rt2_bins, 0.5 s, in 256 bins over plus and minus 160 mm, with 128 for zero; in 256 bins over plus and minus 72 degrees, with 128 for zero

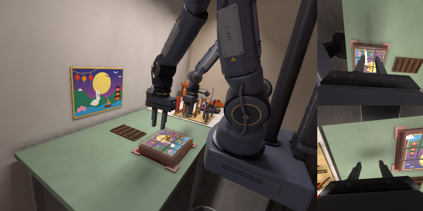R 360 -130 117, 0 0 -100, -7 100 0, 53. L 339 224 160, 0 0 -100, 100 6 0, 30. Base. Camera 27 704 404, 53 -80 -27, -81 -58 10

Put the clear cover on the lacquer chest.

0 128 128 128 128 128 128 130 126 156 122 128 128 128 185 128 128 128
